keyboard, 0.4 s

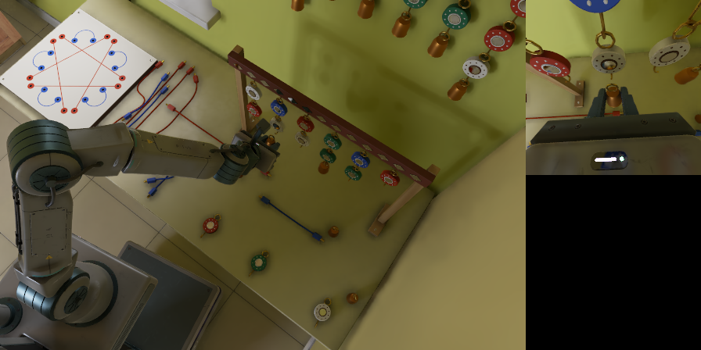R 10 959 456, 41 72 56, 81 0 -59, 26. Base. Camera 1131, -1 93 36, 100 1 0

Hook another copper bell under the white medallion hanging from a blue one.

> d11 f7 w15 i4 l3 x4
